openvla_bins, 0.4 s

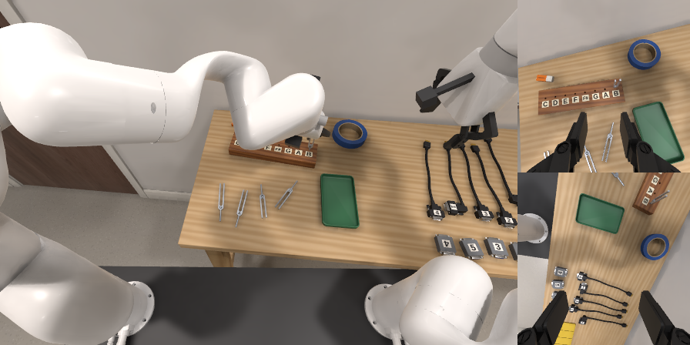R 376 -99 549, -8 51 85, -18 -85 49, 89. L 104 -107 669, 16 3 99, 94 31 -16, 45. Camera 1495, 0 -56 -83

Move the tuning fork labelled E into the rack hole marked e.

128 128 128 128 128 128 255 159 127 162 131 121 104 128
